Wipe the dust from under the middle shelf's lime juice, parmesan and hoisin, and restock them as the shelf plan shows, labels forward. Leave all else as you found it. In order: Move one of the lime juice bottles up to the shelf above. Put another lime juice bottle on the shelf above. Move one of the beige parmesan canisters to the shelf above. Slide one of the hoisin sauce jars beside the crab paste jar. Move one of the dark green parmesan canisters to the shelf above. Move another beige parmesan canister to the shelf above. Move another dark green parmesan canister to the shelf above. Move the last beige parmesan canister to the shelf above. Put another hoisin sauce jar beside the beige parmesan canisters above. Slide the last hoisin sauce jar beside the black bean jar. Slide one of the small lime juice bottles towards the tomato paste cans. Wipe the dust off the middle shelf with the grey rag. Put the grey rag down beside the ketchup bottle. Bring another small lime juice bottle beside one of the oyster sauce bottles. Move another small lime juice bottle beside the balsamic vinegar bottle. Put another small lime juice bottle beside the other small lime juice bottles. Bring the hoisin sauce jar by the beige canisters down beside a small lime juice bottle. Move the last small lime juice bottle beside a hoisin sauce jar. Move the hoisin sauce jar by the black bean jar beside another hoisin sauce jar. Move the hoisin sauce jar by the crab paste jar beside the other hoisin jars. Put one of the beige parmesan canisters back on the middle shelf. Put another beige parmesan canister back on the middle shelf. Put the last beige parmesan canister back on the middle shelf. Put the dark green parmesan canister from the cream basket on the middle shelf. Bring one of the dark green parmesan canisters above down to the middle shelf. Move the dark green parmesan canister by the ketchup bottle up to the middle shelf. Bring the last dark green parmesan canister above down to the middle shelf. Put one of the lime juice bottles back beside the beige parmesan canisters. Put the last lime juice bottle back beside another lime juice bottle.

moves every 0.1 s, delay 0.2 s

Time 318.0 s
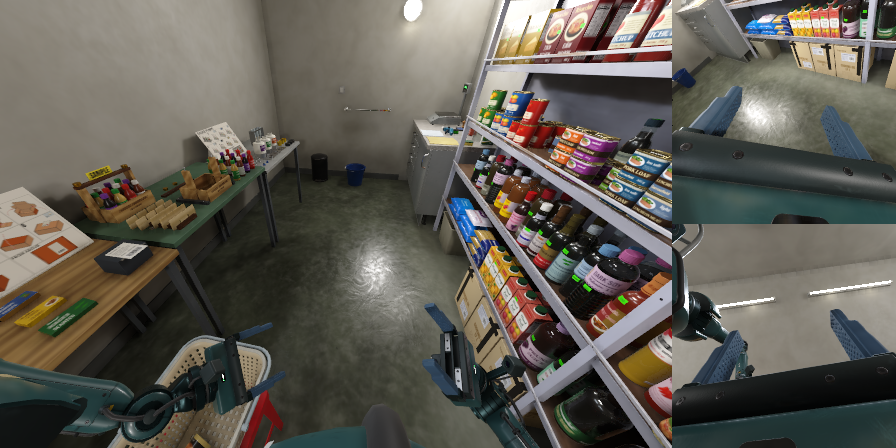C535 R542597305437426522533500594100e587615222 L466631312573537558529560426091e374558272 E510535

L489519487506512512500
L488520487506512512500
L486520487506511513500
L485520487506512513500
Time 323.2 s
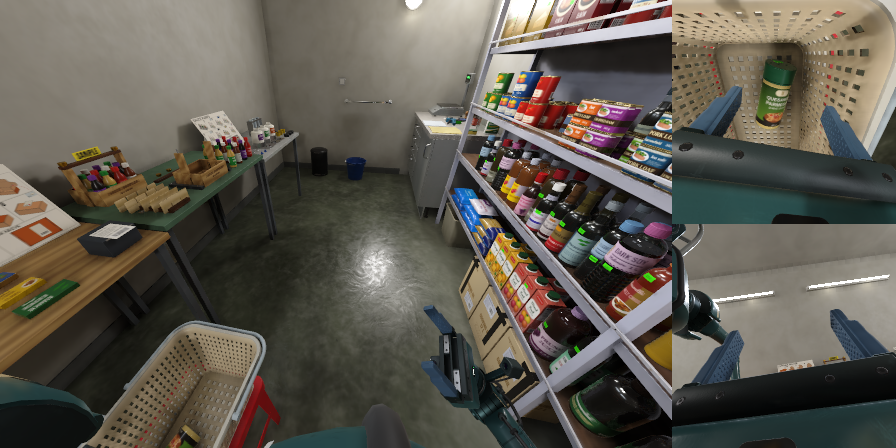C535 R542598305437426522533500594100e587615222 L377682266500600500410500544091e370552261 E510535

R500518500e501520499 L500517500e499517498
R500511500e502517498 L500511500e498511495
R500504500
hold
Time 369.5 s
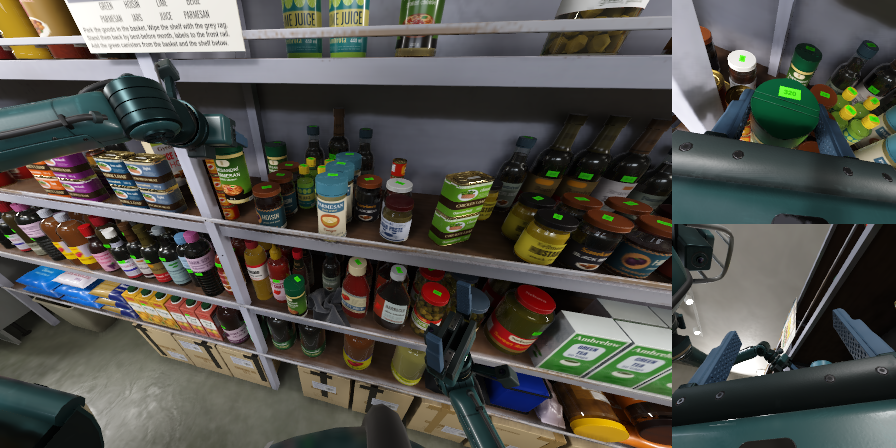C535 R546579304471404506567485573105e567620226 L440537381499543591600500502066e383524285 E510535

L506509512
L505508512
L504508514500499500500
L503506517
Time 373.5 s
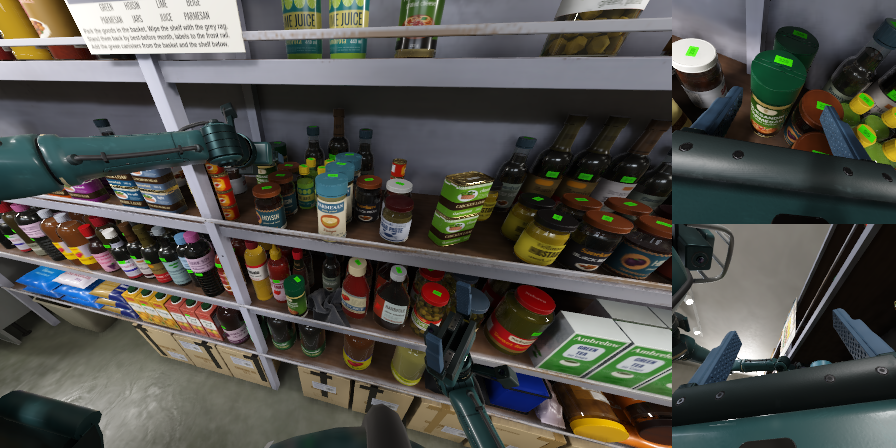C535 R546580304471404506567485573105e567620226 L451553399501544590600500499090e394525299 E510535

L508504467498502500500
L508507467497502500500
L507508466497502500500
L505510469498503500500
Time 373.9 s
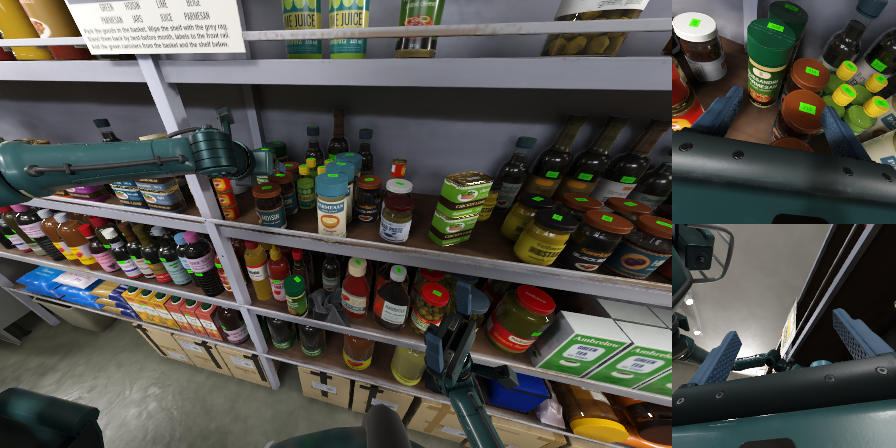C535 R546580304471404506567485573105e567620226 L455555384503546588600500496090e389525295 E510535

L503512471498503500500
L501517469498503501500e490504488
L500522465497503501500
L499529464497504500500
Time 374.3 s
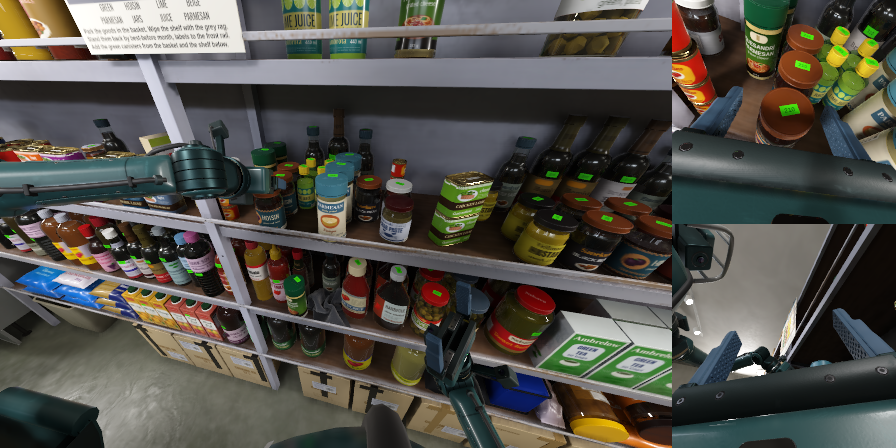C535 R546579304471404506567485573105e567621226 L457560370507549587600500492090e384528290 E510535

L498535466497504500500
L498535474497503500500
L500532483497503500500
L501530490
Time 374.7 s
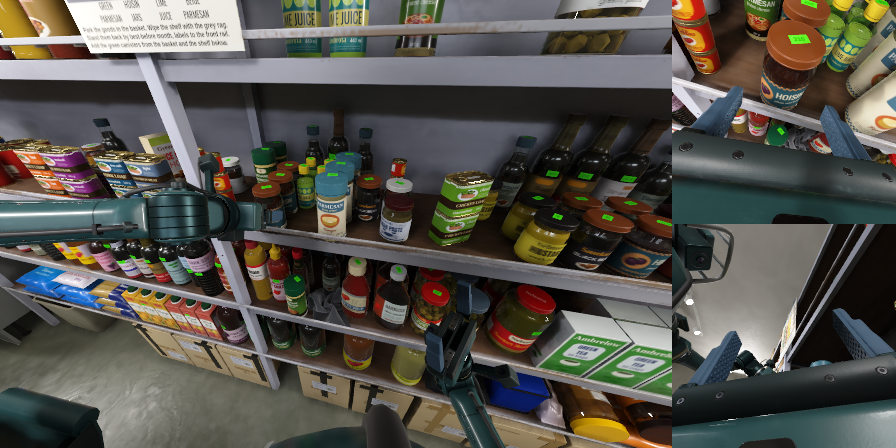C535 R546579304471404506567485573105e567620226 L456573354511553584599500487090e379534284 E510535

L501531495499501501500
L503535502499501500500
L504541507e510508516
L506545512499500500500
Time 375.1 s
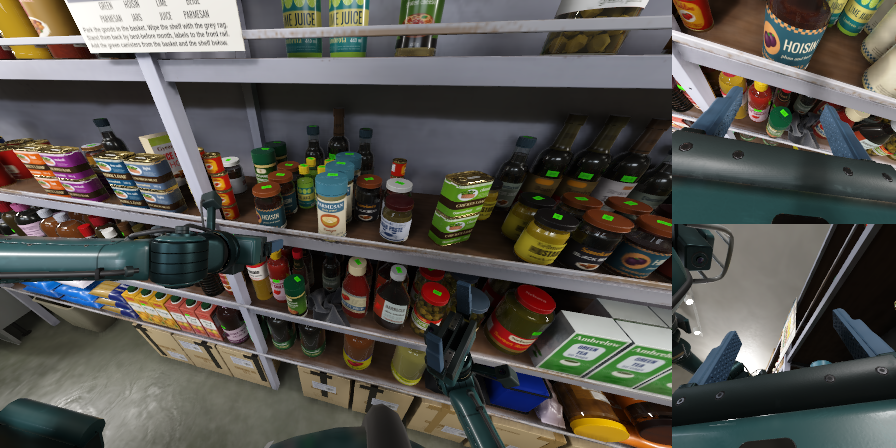C535 R546579304471404506567485573105e567620226 L457586351513555583599500484090e380538286 E510535

L509548516499499500500
L510549518
L510548519499499500500
L510547519499498500500
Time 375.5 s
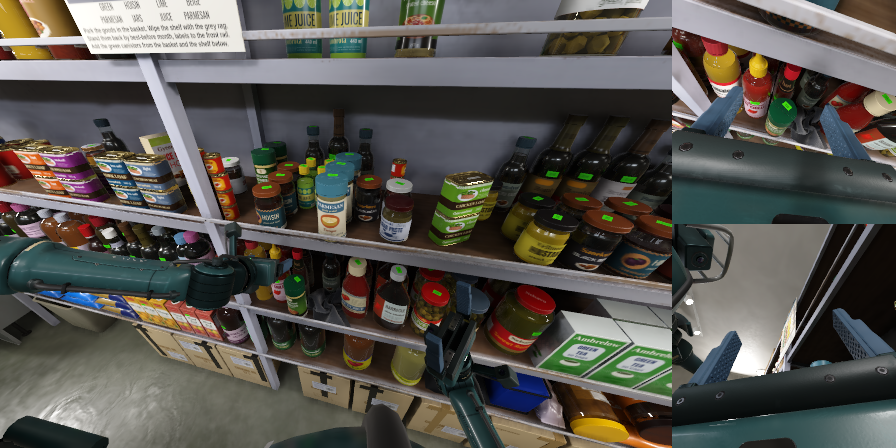C535 R546579304471404506567485573105e567620226 L460607357513556582599499485090e388545297 E510535

L509545519500498500500e527521521
L507537516500498500500
L505527511
L502514505
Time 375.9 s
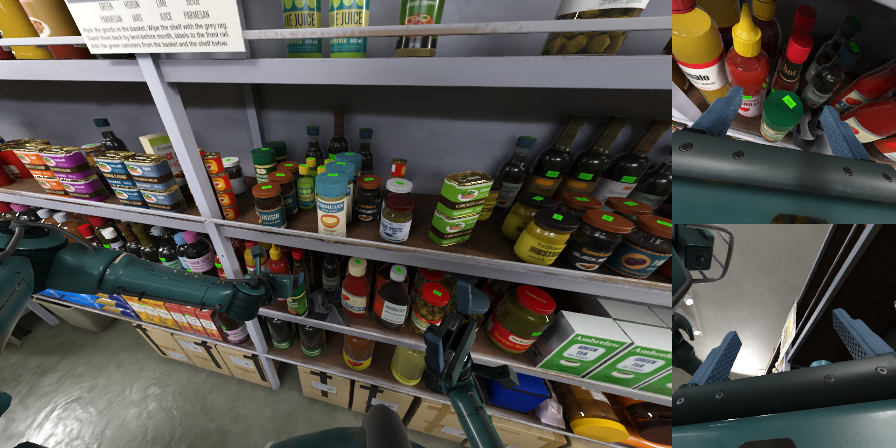C535 R546579304471404506567485573105e567620226 L464628365511556582599500487090e400554306 E510535

L501504502
hold
hold
hold
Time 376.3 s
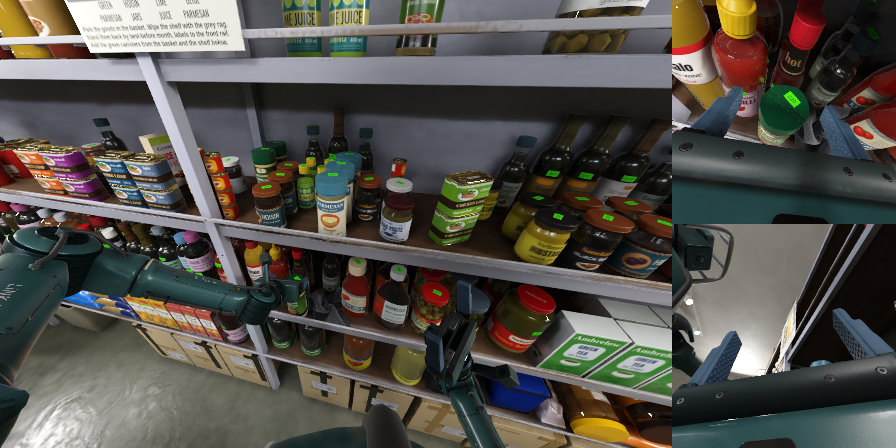C535 R546579304471404506567485573105e567620226 L465633367510556582599500488090e402556307 E510535

hold
L500499500
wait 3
L501506503499499500500
L502514506
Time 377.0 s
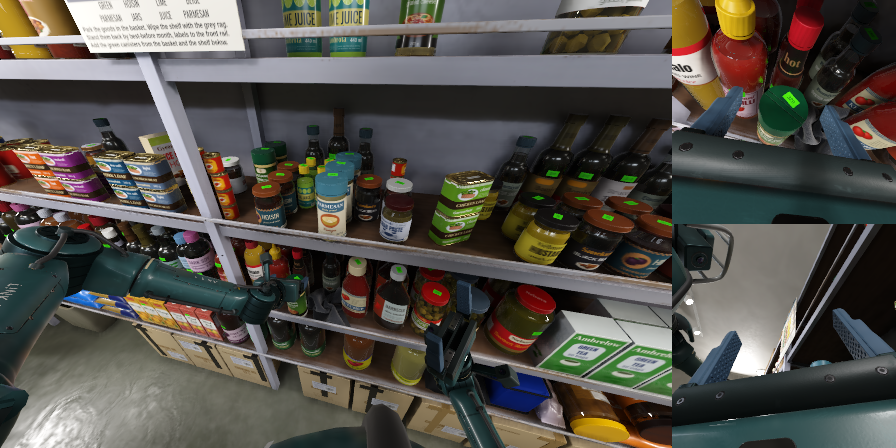C535 R546579304471404506567485573105e567620226 L465633367510556582599500488090e402556307 E510535

L503519508499499501500
L503521509
L502519508
L501514505
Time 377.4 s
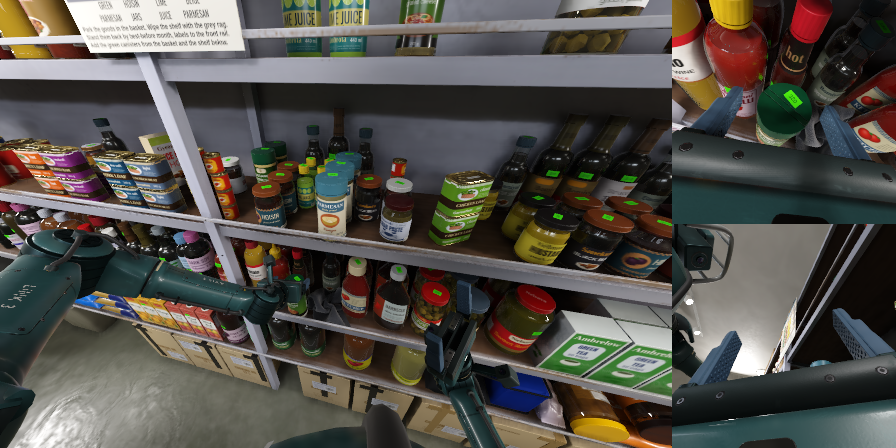C535 R546579304471404506567485573105e567620226 L466639370509557581599500489090e407561309 E510535

L500507503
hold
hold
L501500500500500500460
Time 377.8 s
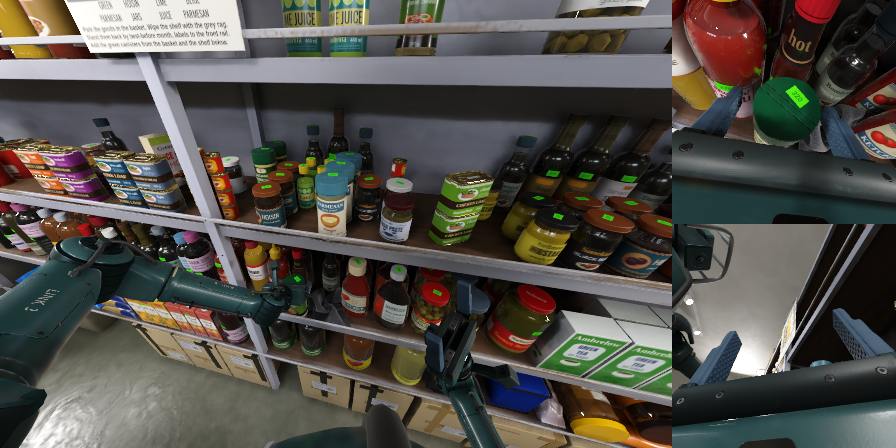C535 R546579304471404506567485573105e567620226 L466644372509557581599500489090e408563309 E510535

L500500500500500500460
L500500500500500500460
L500500500500500500460
L500500500500500500460
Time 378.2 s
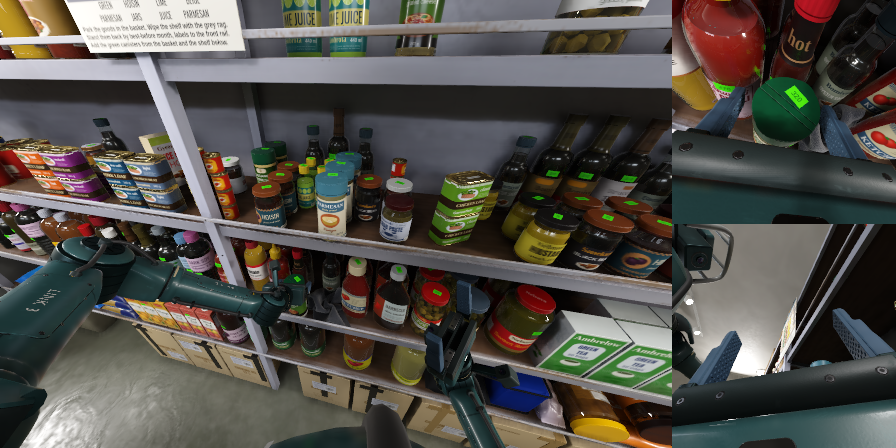C535 R546579304471404506567485573105e567620226 L466644372509557581599500489075e408563309 E510535

L500500500500500500490
L499499499500500500490
L499495497500500500490
L499489495
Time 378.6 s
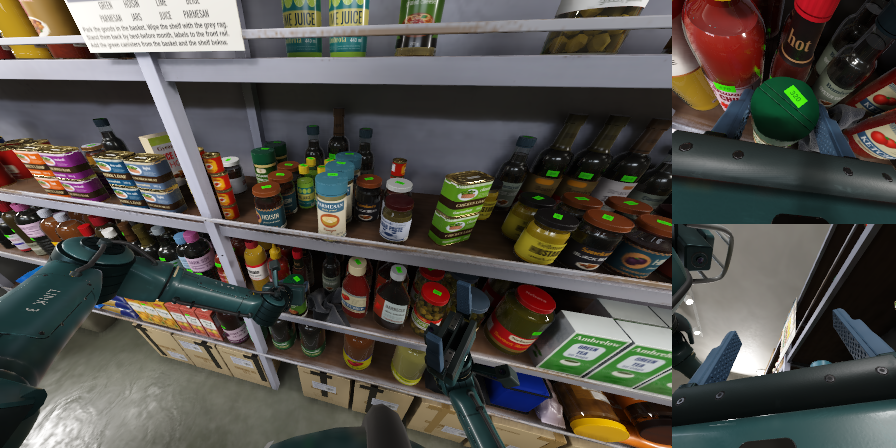C535 R546579304471404506567485573105e567620226 L466644372509557581599500489066e408563309 E510535

L500482497
L501478498
L500478499499500500500e496484501
L500482499
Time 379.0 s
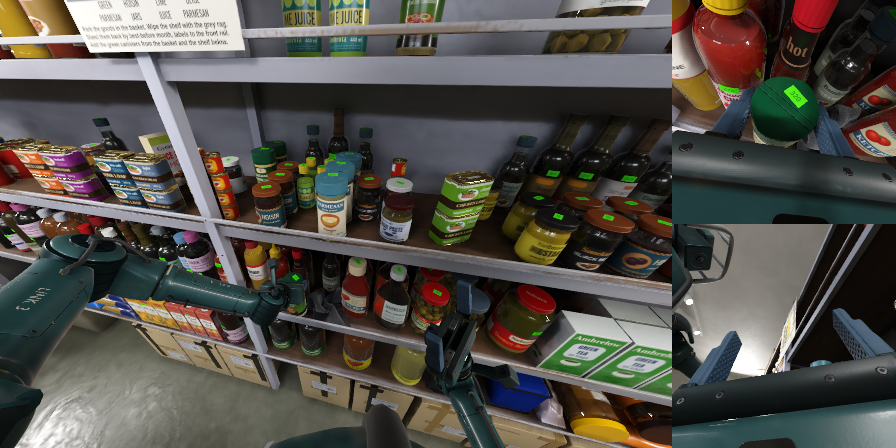C535 R546579304471404506567485573105e567620226 L466639371508557582599500489066e405559309 E510535

L500489500
hold
L500499501
hold
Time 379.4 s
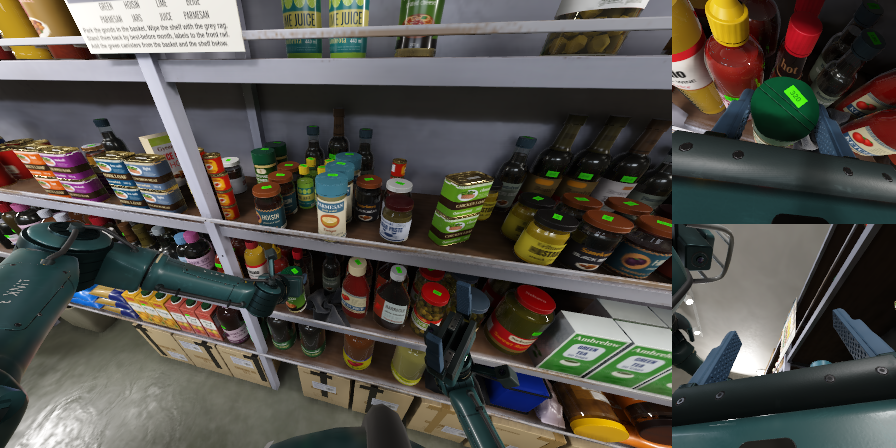C535 R546579304471404506567485573105e567620226 L466633370509558581599500489066e404556309 E510535

hold
hold
L496493496500499500500
L492485491500497500500
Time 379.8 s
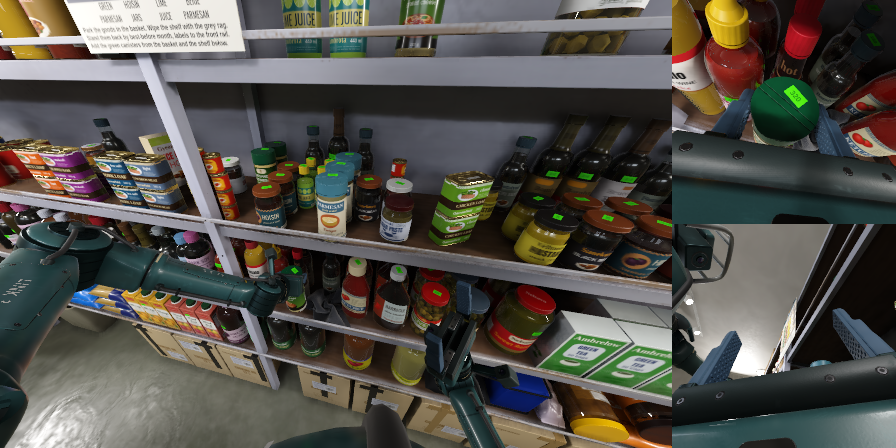C535 R546579304471404506567485573105e567620226 L466633371509558581599500489066e405556309 E510535

L487477486501496500500
L484471482501496500500
L482465479500495500500
L480460478500493500500
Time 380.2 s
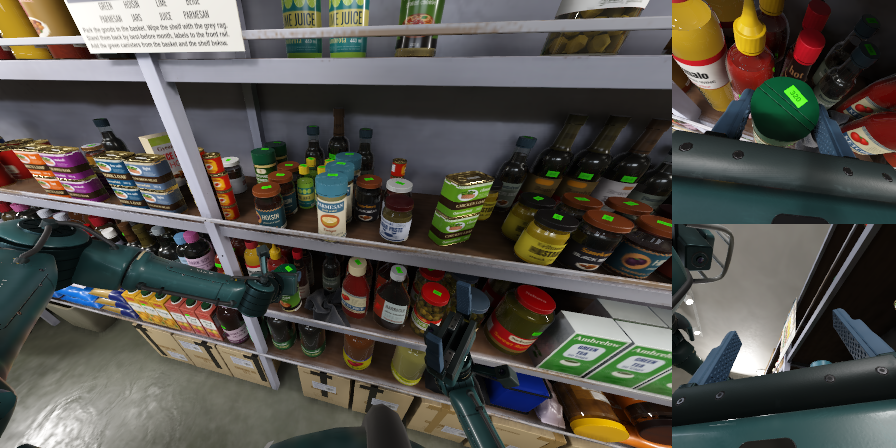C535 R546579304471404506567485573105e567620226 L461624365504558582600500494066e398551305 E510535

L479457479501493500500
L478455480501493500500
Re500500501 L479455482500493500500e480482478
L481456485500493500500e484483479
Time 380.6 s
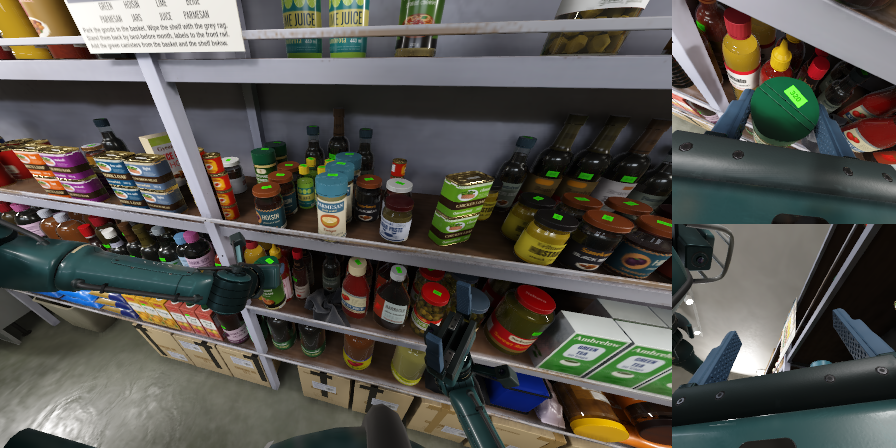C535 R546579304471404506567485573105e567620226 L452605355496557582600500505066e387544295 E510535

L484461489501494500500
L487467493501495500500
L489470496501495500500
L490470498500495500500
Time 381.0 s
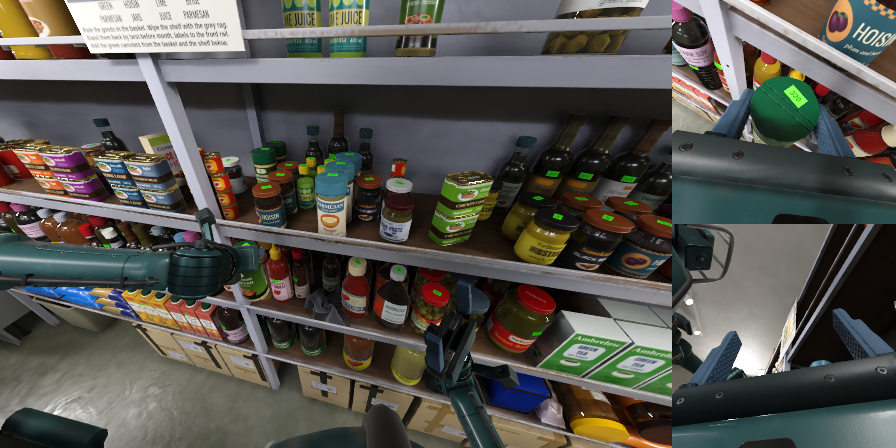C535 R546579304471404506567485573105e567620226 L445588350489558581599500514066e381538287 E510535

L490468499500496500500
L490466499501496500500
L490463499501495500500
L490461500501495500500
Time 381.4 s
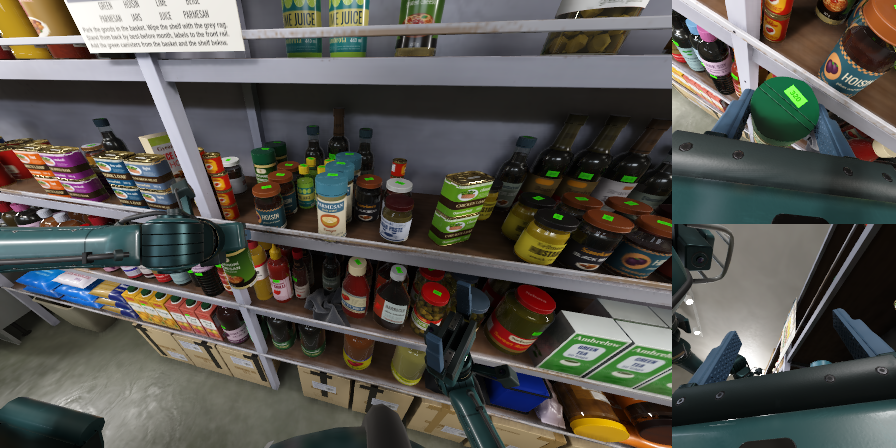C535 R546579304471404506567485573105e567620226 L440574349483558580598500521066e378535282 E510535

L490459502501495500500
L490459503501494500500e502485499
L492461505500494501500
L493465508500495501500
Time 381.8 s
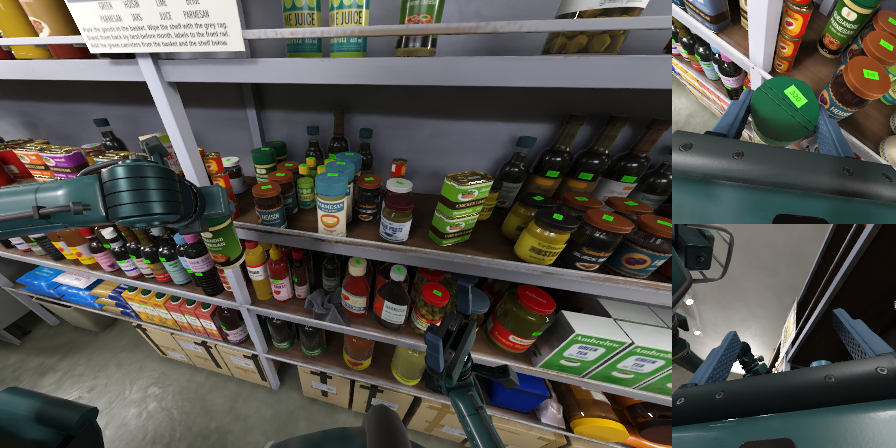C535 R546579304471404506567485573105e567620226 L435557349477557579596499529066e378530281 E510535

L496473512501495500500
L498480517501495500500
L500485524501495500500
L503490530501494500500
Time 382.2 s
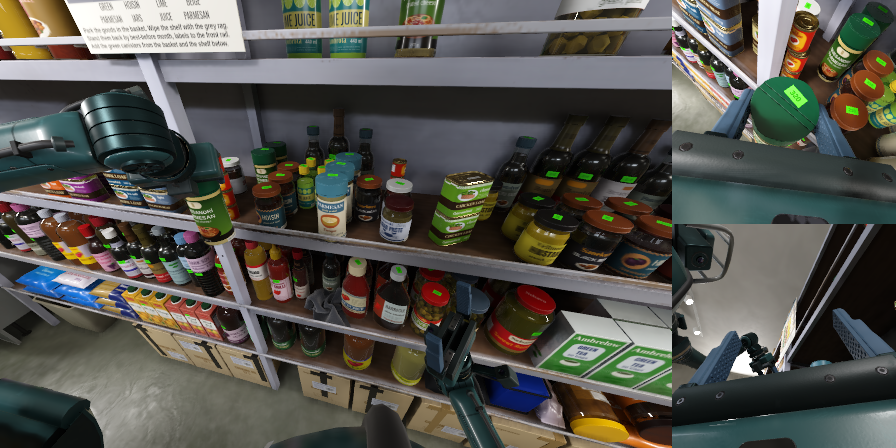C535 R546579304471404506567485573105e567620226 L433545355470557576593500536066e381525284 E510535

L506498534500493500500e521487522
L507504535500494500500
L508507529501496500500
L506508520501497500500
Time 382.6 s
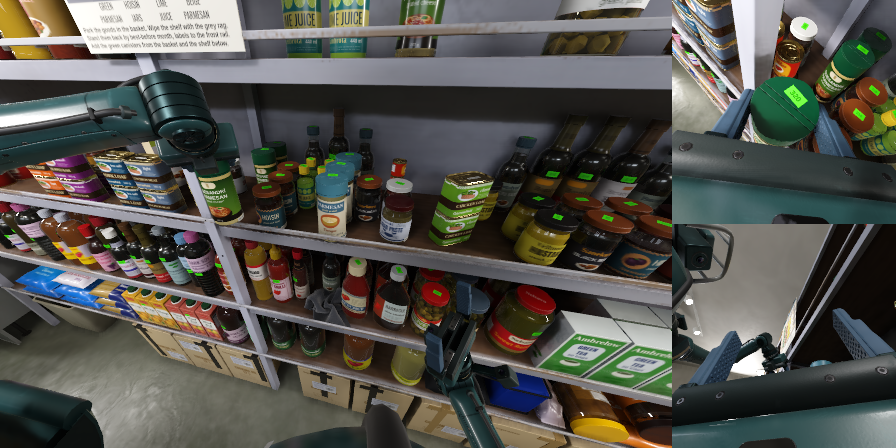C535 R546579304471404506567485573105e567620226 L435543369463557573589500545066e390520293 E510535

L504504510
L502501503
hold
hold
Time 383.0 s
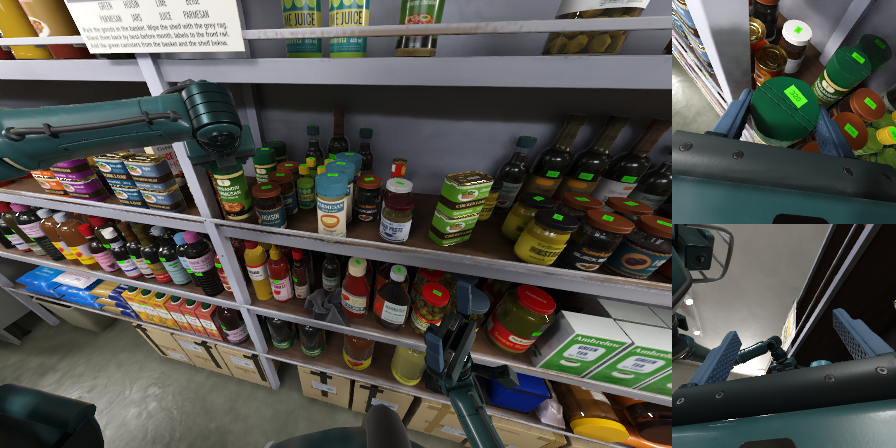C535 R546579304471404506567485573105e567620226 L437546375461557572588499548066e394520297 E510535

L502502505499500500500
L504505512
L506507516500499500500
L508507517
L507506516500500500500
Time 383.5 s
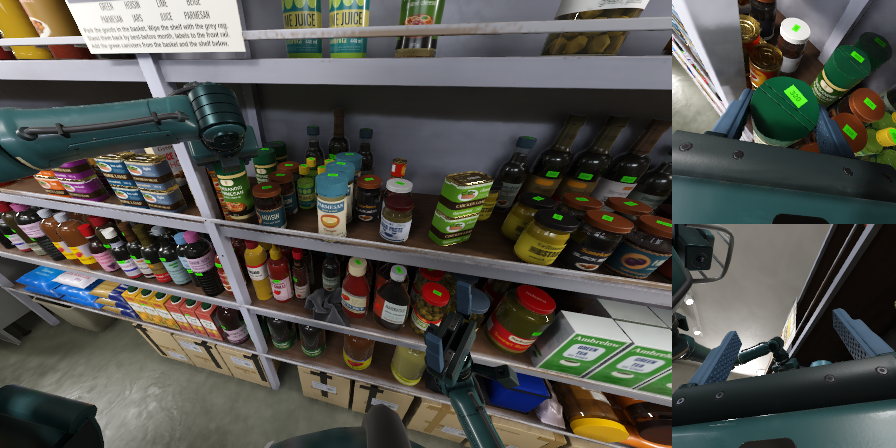C535 R546579304471404506567485573105e567620226 L438547379461558572588500548066e397521300 E510535

L506504514
L506504514500501500500
L504504515500502500500
L502504517500504500500
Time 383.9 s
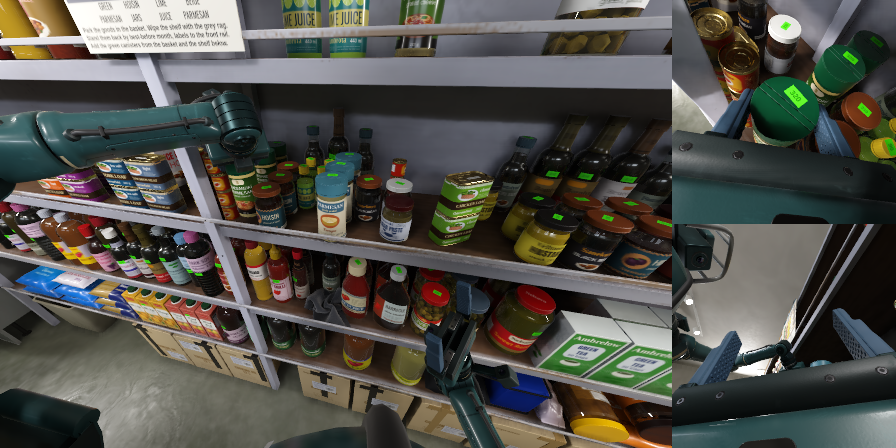C535 R546579304471404506567485573105e567620226 L441550386461558571588500548066e402521304 E510535

L500503517501506500500
L500503514501507500500e498501499
L500504510500507500500
L501505505
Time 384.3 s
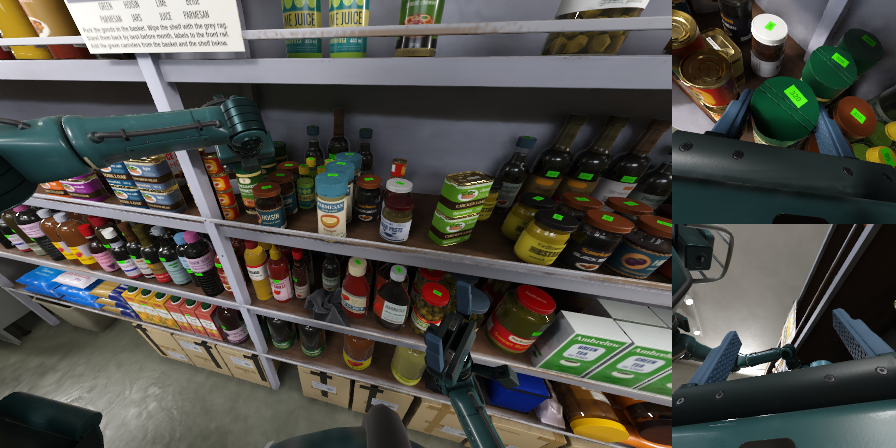C535 R546579304471404506567485573105e567620226 L441552393466558574591500542066e402523305 E510535

L501507501
L501505500
L500502499500501500510
hold
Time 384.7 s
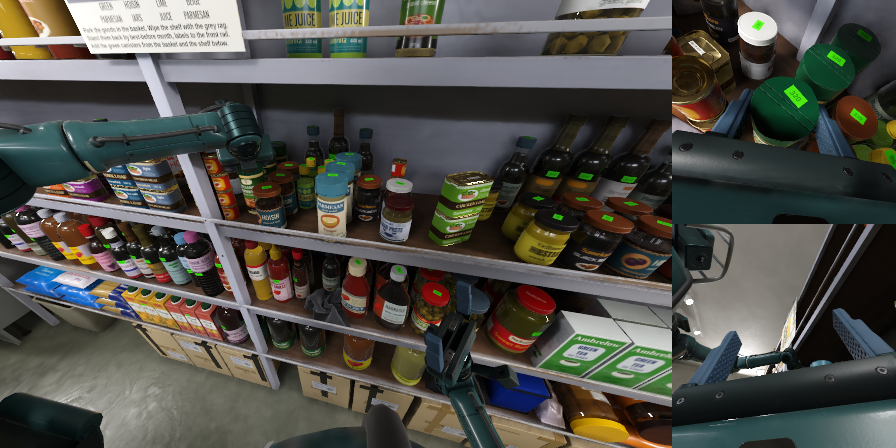C535 R546579304471404506567485573105e567620226 L442555396469558576593500538066e402524305 E510535

L500502500500500500500
hold
L500500500
hold
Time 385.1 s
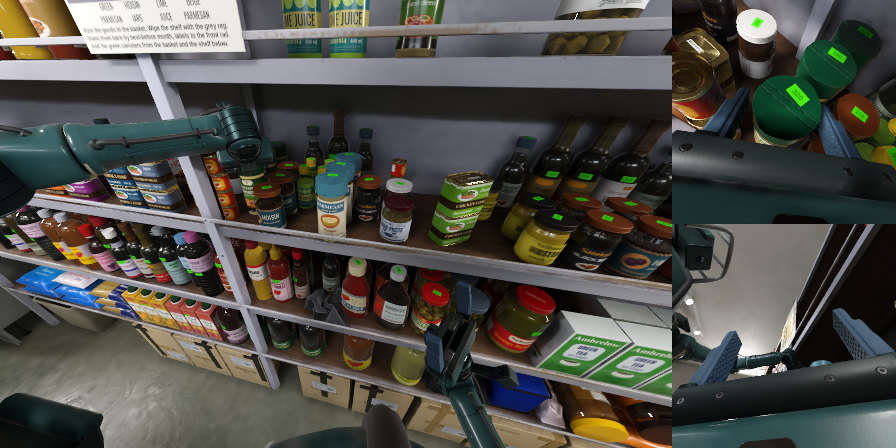C535 R546579304471404506567485573105e567620226 L442556396470558576593500537076e402524305 E510535

hold
L502499493501501500500
L505498486502502501500
L507496481503503501500
L508497479504504501500
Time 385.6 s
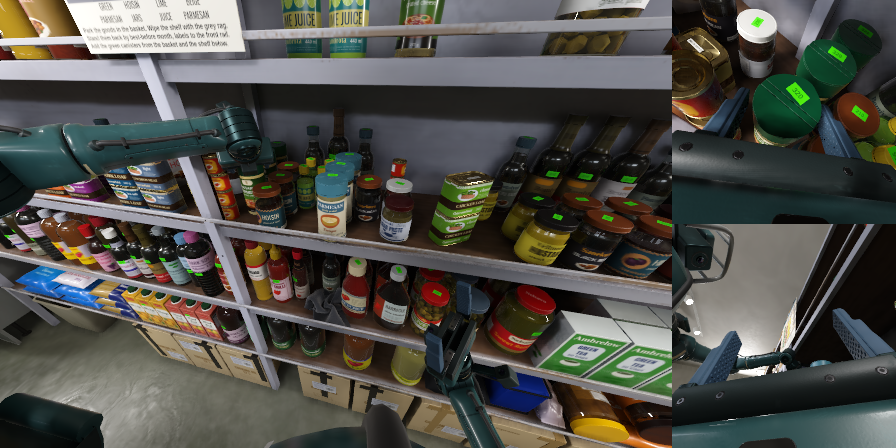C535 R546579304471404506567485573105e567620226 L442555393470557577593500536076e400524304 E510535

L509497475506505502500
L509496472508507503500
L507496473509508503500
L505498476510509502500
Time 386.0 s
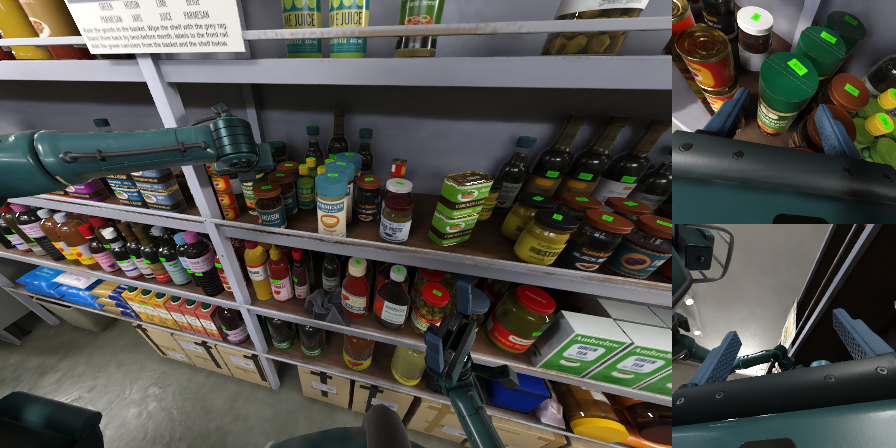C535 R546579304471404506567485573105e567620226 L446554383475550583596500529076e394525299 E510535

L504499479510509502500
L504500481510509502500
L503501483511510502500
L503502484511510501500
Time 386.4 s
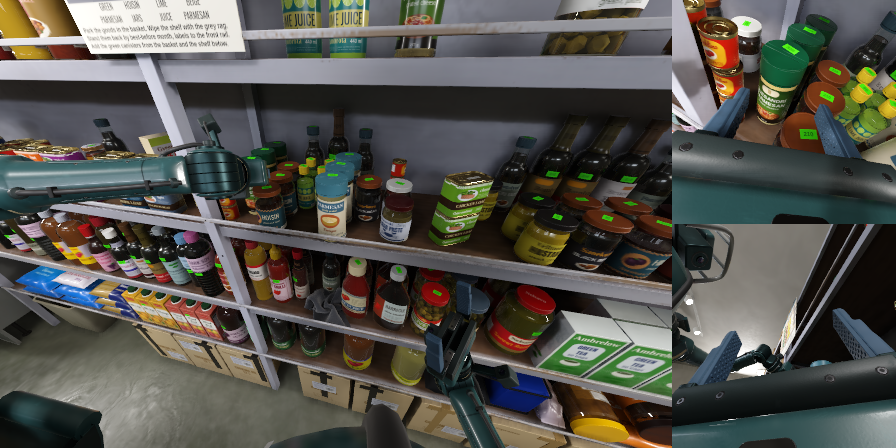C535 R546579304471404506567485573105e567620226 L449553373485535592599500516076e387529293 E510535

L503503486510508500500
L503504488509507500500
L503506489508508500500
L503507489509508500500
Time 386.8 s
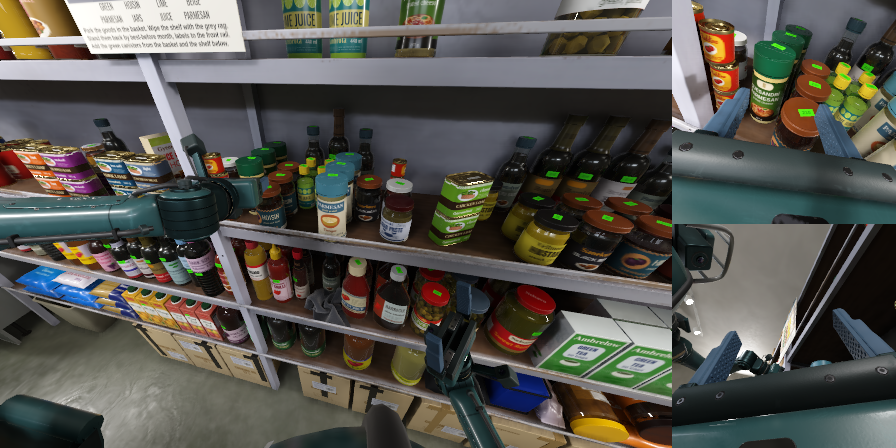C535 R546579304471404506567485573105e567620226 L450554366498520598600500502076e381535286 E510535

L503512487510508499500
L504516484511510498500
L505520480513512498500
L507523475514512497500
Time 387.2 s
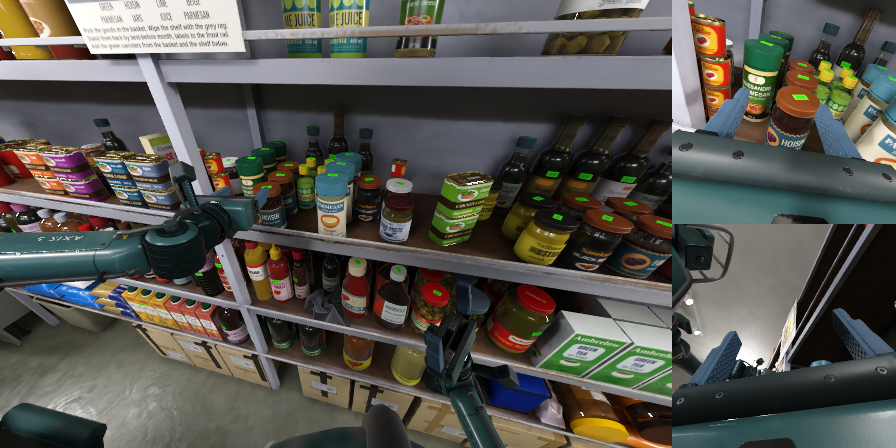C535 R546579304471404506567485573105e567620226 L452558360511505599599500489076e376541279 E510535

L509525467513512497500
L511525461512512497500
L513523458511511496500
L514521460509510496500e502516502
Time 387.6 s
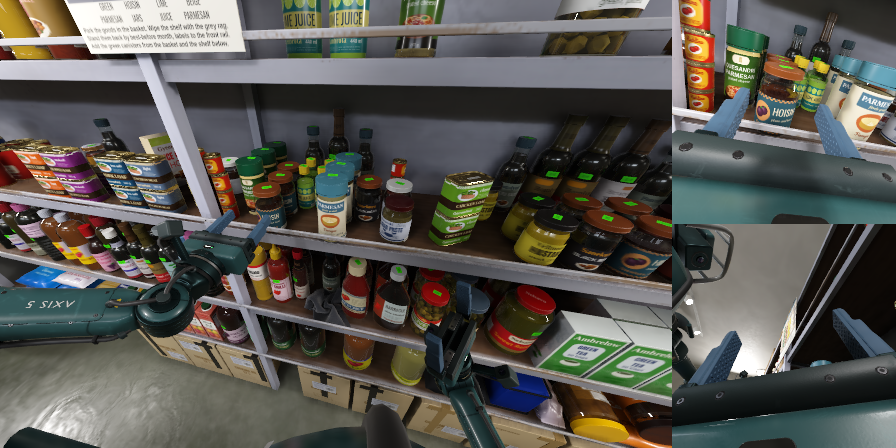C535 R546579304471404506567485573105e567620226 L455569347528486595596500471076e374548274 E510535

L512516468506507498500e502516501
L508510478504504499500
L505504490503502499500
L502501498
